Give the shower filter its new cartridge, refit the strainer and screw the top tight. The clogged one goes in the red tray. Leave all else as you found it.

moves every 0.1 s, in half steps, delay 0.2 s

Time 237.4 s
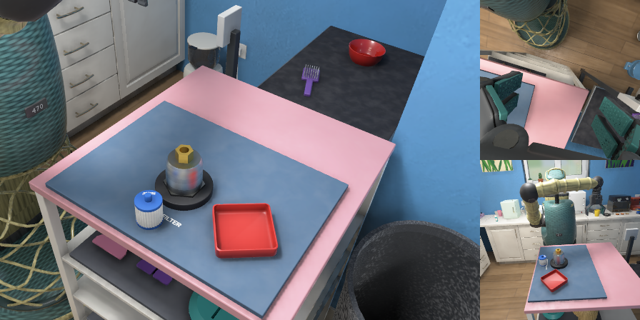C542 R455607516500600500551500586112e430555398

hold
R501500495500510500500
R503500486500528500500
R506498471500550500500
R511500456500572500500
R514500442500588500500
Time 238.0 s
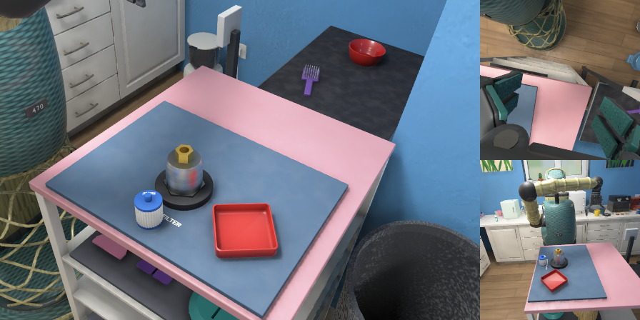C542 R455607514500600500563500577112e429553397

R515500432500598500500
R516500430500600500500
R518500429500600500500
R518500429500600500500e423450481
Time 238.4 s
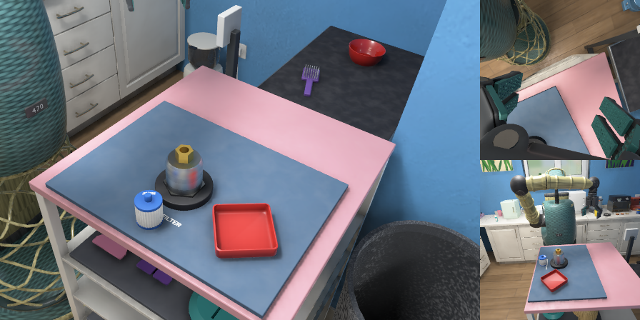C542 R459607501500600500598500519112e417544390

R518502429499602498500
R516502430499602498500
R518504429500602500500
R519504428500602500500
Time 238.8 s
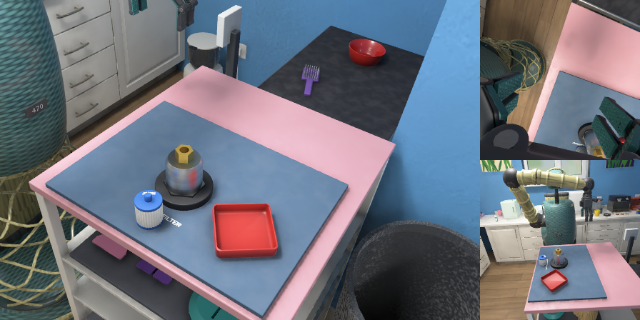C542 R463608485500600500583500444112e400534385

R518504429498600501500
R518504429497600499500e439458523
R519506430497600499500e441460531
R518506429497602499500e446464535
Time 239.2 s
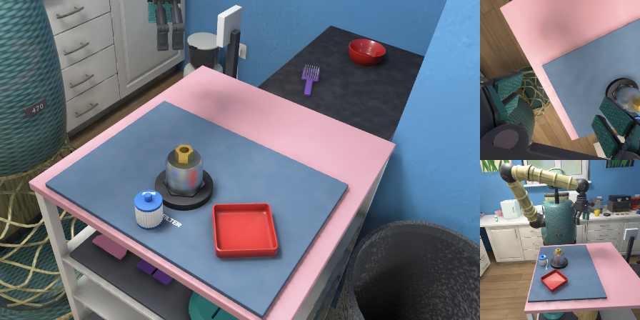C542 R467609469499600500520500402112e386526385

R518508429499602498500e454466540
R519508430499600498500e467476527
R516510434498594501500e482490509
R517512436498592501500e488492507
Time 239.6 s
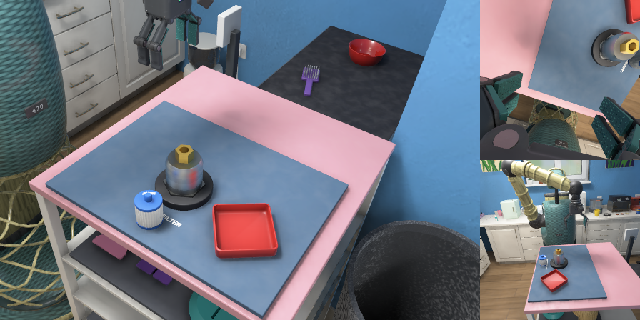C542 R471610453500600500444500417112e374518391

R517514436497592499500e491496501
R514514438497592499500e496504486
R516518437500592500500e498500497
R517520436500592500500e498498504
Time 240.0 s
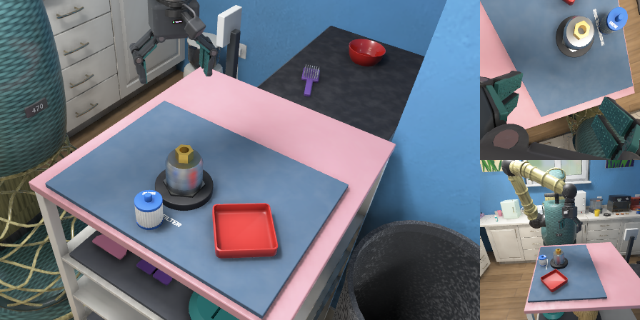C542 R475613439500600500404500474112e371516392

R516522441497592499500e502498508
R514526442497592499500e505492523
R514528445500590500500e509500506
R513528452500586500500e512512481
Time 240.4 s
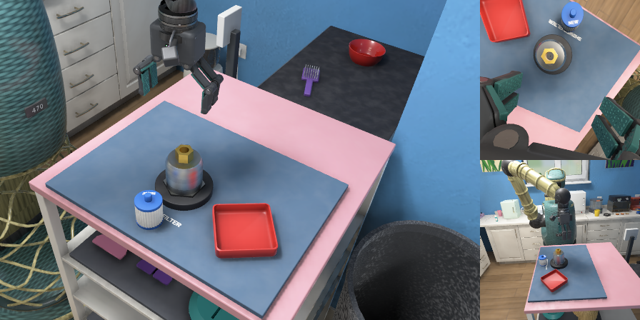C542 R478617427500600500406500535112e371517392

R509526464498570501500e512508493
R504520479498550501500
R501508495497528499500
R500500500499510498500
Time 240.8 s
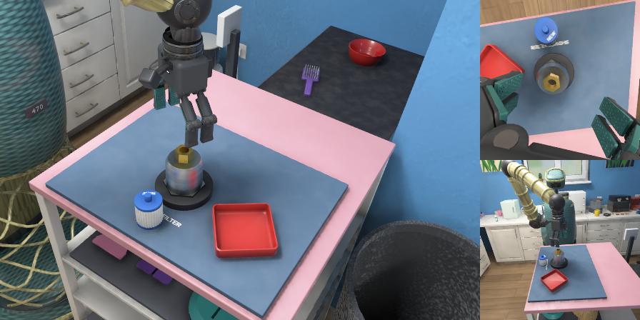C542 R481624415499600500449499586112e374518391

hold
hold
R501500502
hold
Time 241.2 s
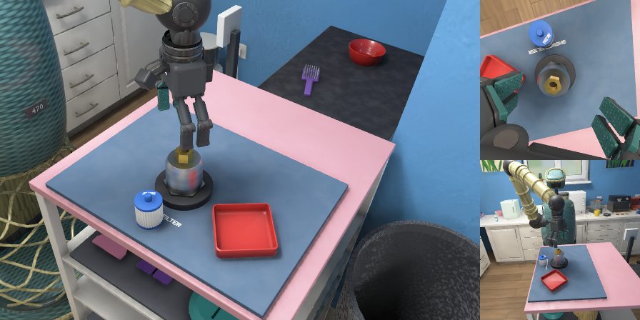C542 R481624415500600500457500590112e374517394

hold
R501500502
hold
hold
hold
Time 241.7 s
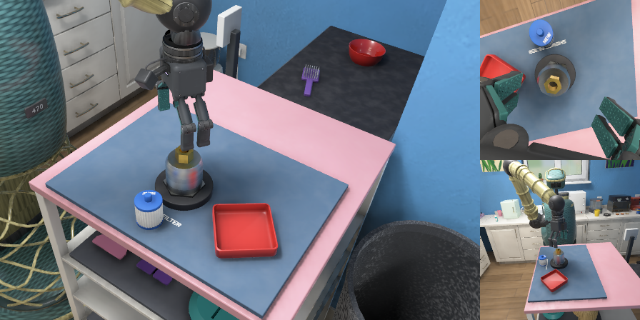C542 R482624415500600500456500590112e374517394

R501508495500500500482
R502518487
R503536482
R505554481
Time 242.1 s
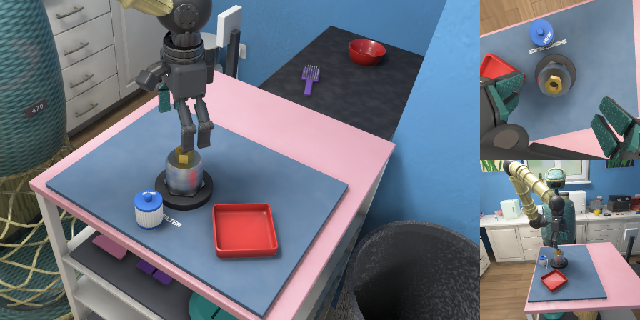C542 R482625414500600500456500590104e374517394

R503572489
R501580497
R500562500
R500540500
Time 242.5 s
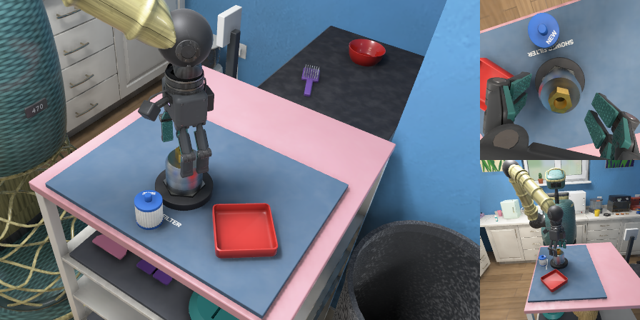C542 R483636411500600500456500590094e380520391

R498520501
R499510503500500500460
R501504502500500500460
R500502500500500500460
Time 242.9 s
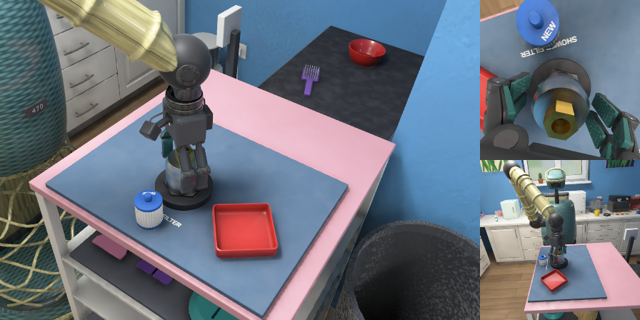C542 R483647411500600500457500590094e384522391

R500500500500500500460
R500500500500500500490
R500500500500500500490
R500500500500500500490
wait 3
R500500500500484500500
R500500500500466500500
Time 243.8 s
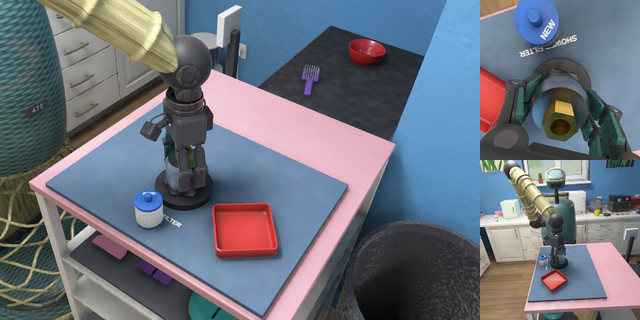C542 R483647411500600500457500590070e385522391

R500500500500448500500
R500500500500430500500
R500498500502410499500
R501498502502398499500
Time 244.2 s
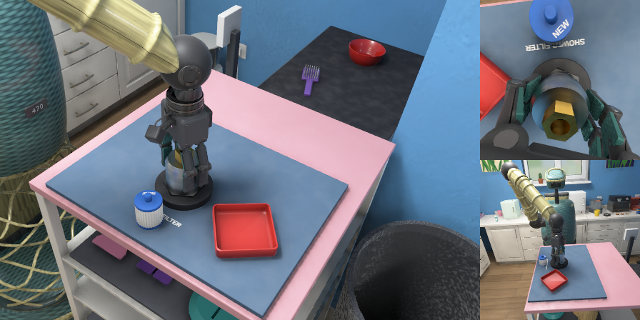C542 R483647411500600500437500578070e385525386

R500498500502392499500
R500498500502392499500
R500498500502392499500
R500498500502392499500
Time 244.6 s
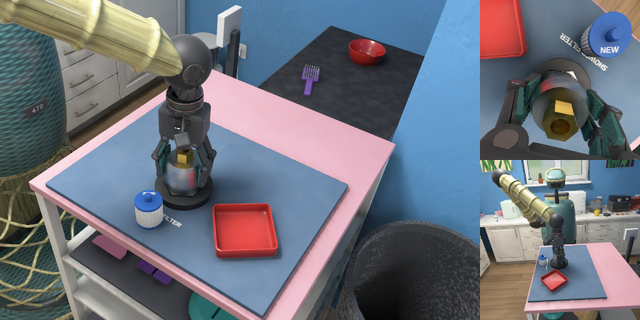C542 R483647411500600499401500514070e384534369

R498498501502392499500
R498498501502390499500
R498498501500392500500
R497498499501392502500
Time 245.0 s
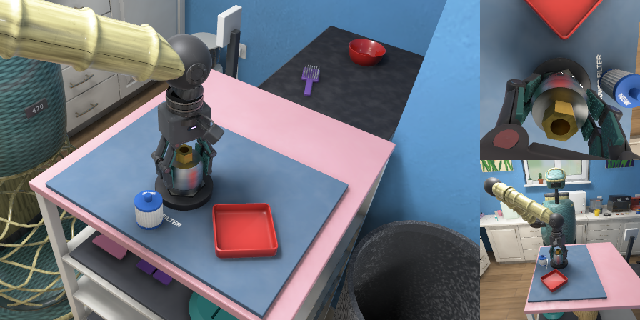C542 R483647411500600499423500436070e385546355

R499498498501392502500
R499498498500392500500
R499500498500390500500
R498500497500390500500
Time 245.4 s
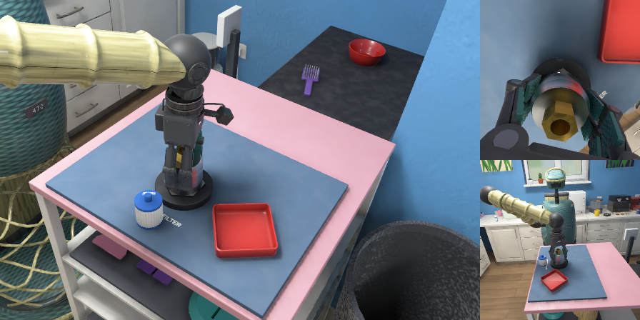C542 R483647411500600500495500400070e386558346

R498500497500394500500
R498500497500396500500
R498500497500396500500
R500500496498396501500
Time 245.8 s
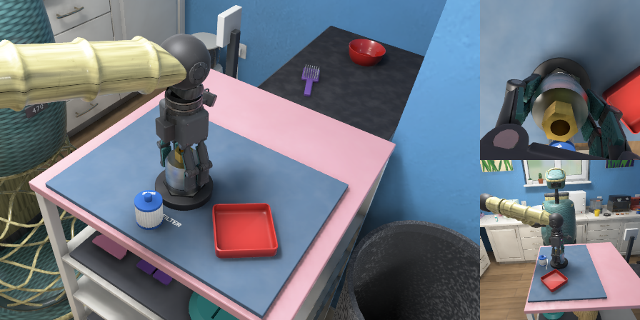C542 R483647411501600500570500429070e388568339

R500500496498398501500
R501500497498398501500e512540486
R501500497498396501500
R501500497498396501500
